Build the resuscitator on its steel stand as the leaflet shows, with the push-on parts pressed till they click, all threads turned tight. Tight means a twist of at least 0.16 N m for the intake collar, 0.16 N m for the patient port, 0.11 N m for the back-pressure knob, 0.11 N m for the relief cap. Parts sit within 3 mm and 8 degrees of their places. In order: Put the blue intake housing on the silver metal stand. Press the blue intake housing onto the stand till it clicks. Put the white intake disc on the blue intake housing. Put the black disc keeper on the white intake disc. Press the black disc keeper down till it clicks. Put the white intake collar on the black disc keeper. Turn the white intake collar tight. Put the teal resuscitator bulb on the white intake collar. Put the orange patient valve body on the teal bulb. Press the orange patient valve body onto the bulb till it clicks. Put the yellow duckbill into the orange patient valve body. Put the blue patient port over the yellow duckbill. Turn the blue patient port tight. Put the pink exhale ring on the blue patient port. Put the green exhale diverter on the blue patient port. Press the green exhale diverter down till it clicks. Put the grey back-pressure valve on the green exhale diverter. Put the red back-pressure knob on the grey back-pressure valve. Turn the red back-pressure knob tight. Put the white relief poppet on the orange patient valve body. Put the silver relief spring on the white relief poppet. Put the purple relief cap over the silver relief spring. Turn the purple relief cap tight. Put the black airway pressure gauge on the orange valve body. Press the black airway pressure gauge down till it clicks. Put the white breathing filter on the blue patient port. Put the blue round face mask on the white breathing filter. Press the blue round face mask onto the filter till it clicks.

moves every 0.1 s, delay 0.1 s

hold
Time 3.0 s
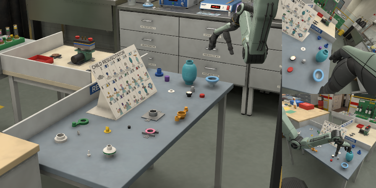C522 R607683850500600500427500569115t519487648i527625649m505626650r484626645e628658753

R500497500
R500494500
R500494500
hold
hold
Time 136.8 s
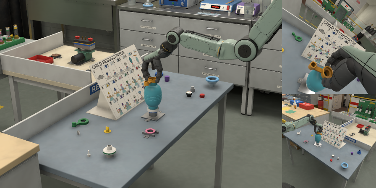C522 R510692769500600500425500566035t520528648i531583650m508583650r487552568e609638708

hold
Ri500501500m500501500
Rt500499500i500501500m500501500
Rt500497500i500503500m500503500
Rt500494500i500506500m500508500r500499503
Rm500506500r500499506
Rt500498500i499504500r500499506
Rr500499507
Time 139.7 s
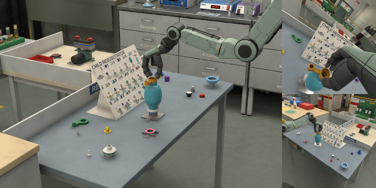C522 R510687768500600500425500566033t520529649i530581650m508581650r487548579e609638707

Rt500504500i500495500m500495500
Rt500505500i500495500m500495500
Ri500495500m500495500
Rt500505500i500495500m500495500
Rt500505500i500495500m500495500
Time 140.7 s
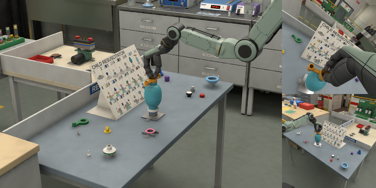C522 R510687768500600500425500566006t520542649i531568650m508567650r487548579e609638707

R500503500t500502500i500499500m500500499r500500501
R500507500m500501500
R500509500i500501500m500502501r500500501
R500510500
R501513499i501503501
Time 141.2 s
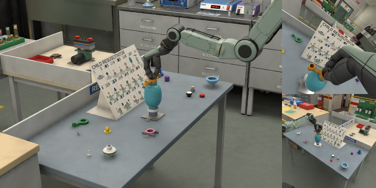C522 R510689768500600500425499566000t520546648i530565649m508566649r487548580e609638707

R502516499m500503502
R502519498i501505502m500504503
R502523498t499499500i502507502m500505504
R503526498i502509503m500507505
R504528497t499498500m500509506
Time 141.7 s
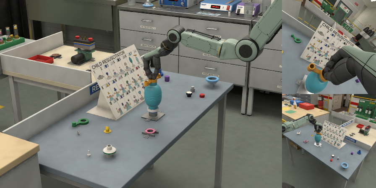C522 R509690769498600502425497566000t520546649i529561648m508562646r487548580e609638707

R504528497i503512504m501510507
Ri503514505m501512508
Rt500499501i504515505m501513508
Ri504516506m501514509
R504527497i504517505m501516509
R504521497i505519505m501517509
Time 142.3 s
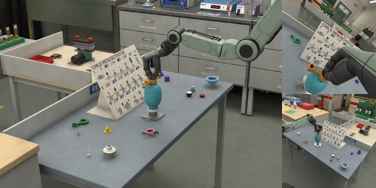C522 R509690769497600503425496565000t519546649i529561648m508562646r487548580e609638707

R503513498i505519505m501517509
R502506498t500497501i505519505m501517509
R501501499t500494501i505519504m500517508
R499497500t500492501i504518503m500517506
R498494501t500490501
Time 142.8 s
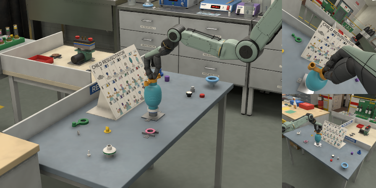C522 R511689768500600501424499566001t520549648i531569651m509568652r487548580e610638707

R497495502t500494501
Rt500501500i498491498m500501499
Ri497486497m500489495
Ri497487497m500487494
hold
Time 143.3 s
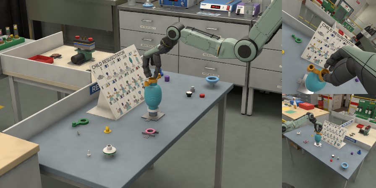C522 R510687768500600500425500566016t520542649i532576652m508579654r487548580e609638708

Ri499497499m500496498
R500498500
R500492500i500499500
R501490500
hold
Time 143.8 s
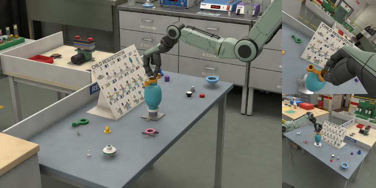C522 R510685768500600500425500566007t520543649i531569650m508570650r487548580e609638708

hold
hold
hold
hold
R500500499 B501500500
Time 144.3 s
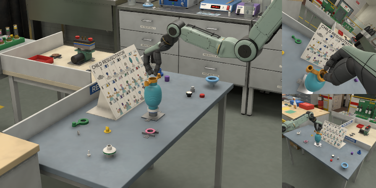C522 R510684768500600500425500566007t520543649i531569650m508570650r487548580e609638708

R501500498 B502500500
R502500498 B503500500
R502501497 B503500499
R503500497 B504500499
R504500496 B505500499
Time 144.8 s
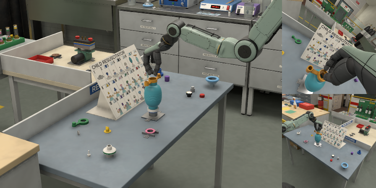C522 R510684768500600500425500566007t520543649i531569650m508570650r487548580e609638708

R504500495500499500500 B506500499
R504500495 B507500499
R505500494 B508500499
R506501493 B509500499
R506501493 B510500499
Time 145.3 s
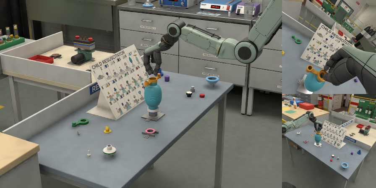C522 R511684768500600500424500565007t520543649i531569650m508570650r487548580e610640708

R506500492 B510500499
R507500491 B510500499
R508500491 B511500498
R508500491 B512500498
R509501490 B513500498
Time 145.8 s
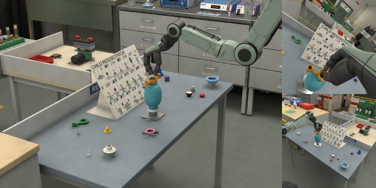C522 R511684768500600500425500566007t520543649i531569650m508570650r487548580e610643709

R508500489500499500500 B514500498
R508500488 B514500498
R509500488 B514500498
R510500488 B515500498
R510500487 B515500498
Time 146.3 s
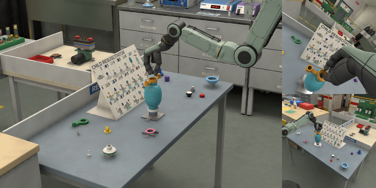C522 R511684768500600500425499566007t520543649i531569650m508570650r487548580e610645711

R510501487 B516500498
R510501487499499500500 B516500498
R510500487 B516500498
R510500487 B516500498
R511500486 B517500498
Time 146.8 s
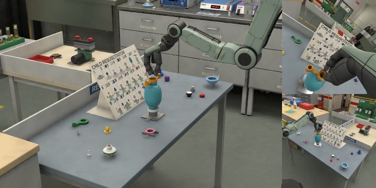C522 R511684768499600500424500566007t520543649i531569650m508570650r487548580e611648713

R511500486500499499500 B517500498
R511501486 B517500498
R511500486 B517500498
R511500486 B517500498
R511500487 B517500498
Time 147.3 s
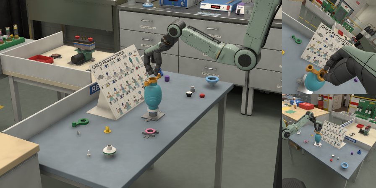C522 R511684768500600500424500565007t520543649i531569650m508570650r487548580e611650715

R511500486 B517500498
R510500486500499500500 B517500498
R511501487 B517500498
R510500487 B516500497
R510500487 B516500497
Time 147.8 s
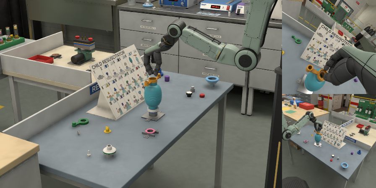C522 R511684768500600500424500565007t520543649i531569650m508570650r487548580e612651718

R510500487 B516500498
R510500487 B516500498
R509500487500499500500 B515500498
R509500487 B515500498
R509500488 B514500499
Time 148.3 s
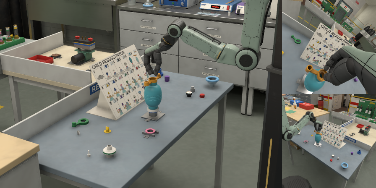C522 R511684768500600500424499566007t520543649i531569650m508570650r487548580e613652721

R509500489 B514500499
R509500489 B513500498
R508500489499499500500 B512500498
R507501490 B512500498
R507500491 B512500499
